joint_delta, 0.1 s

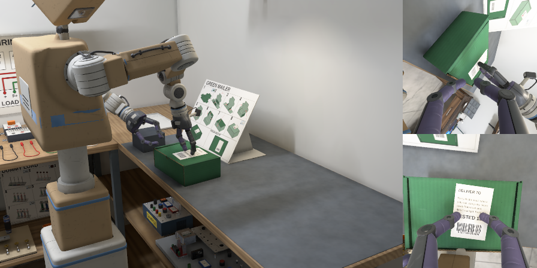R joints 100 -5 -119 85 -61 0 -93, 417 -53 96, 20 1 -98, 6 -100 0, 35, tips 0 -25 146, 0 26 147. L joints 44 50 -87 127 -5 -30 -101, 340 56 121, 45 -74 -51, 59 -17 78, 15, tips 0 16 146, 0 -16 147. Torso joints 579. Base. Camera -289 -1464 659, 45 84 -30, 88 -48 -2

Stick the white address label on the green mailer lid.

R496500497496502500497499t500500500i500500500 L541591512482437644530499i500501499 B500500500
